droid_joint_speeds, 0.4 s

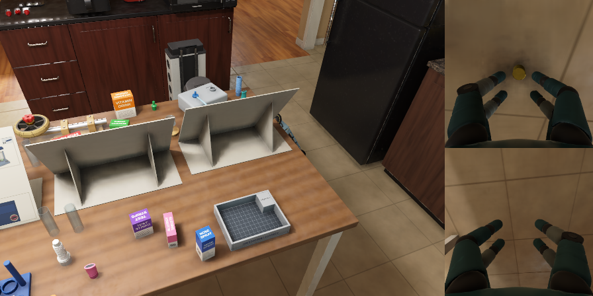R joints 88 119 -90 67 -88 89 46, 127 -745 284, 0 0 -100, 13 99 0, 50, tips 19 -33 131, 19 33 131, -19 33 131, -19 -33 131. L joints 65 76 -116 58 -63 45 -25, 334 621 31, 0 0 -100, 100 5 0, 40, tips 19 28 131, 19 -28 131, -19 -28 131, -19 28 131. Torso joints 17. Base. Camera 1576 -543 1731, -68 32 -66, 40 91 3

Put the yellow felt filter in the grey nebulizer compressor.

[0.00, 0.00, 0.00, 0.00, 0.00, 0.00, 0.00, 0.55, 0.000, 0.000, 0.000, 0.000, 0.000, 0.000, 0.000, 0.000, 0.000, 0.000, 0.000, 0.000, -0.03, -0.03, 0.01, -0.04, 0.04, -0.01, -0.03, 0.68, 0.000, 0.001, 0.002, 0.000, -0.002, 0.003, 0.000, -0.003, 0.003, 0.000, 0.006, 0.002, 0.000, 0.000, 0.000, 0.000]
